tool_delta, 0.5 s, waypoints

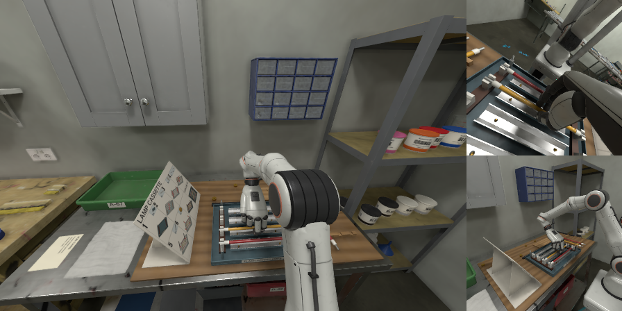R 109 608 472, 1 100 1, 5 1 -100, 7, tips 21 51 176, 34 78 178, 9 79 178, -14 61 79, -31 60 73. Base. Head -5 28. Camera 680, 0 46 89, 100 0 0

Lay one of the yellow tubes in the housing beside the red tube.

R502500500500500500493t501507498i499496499m500497499r500500500l501500500 B500500500
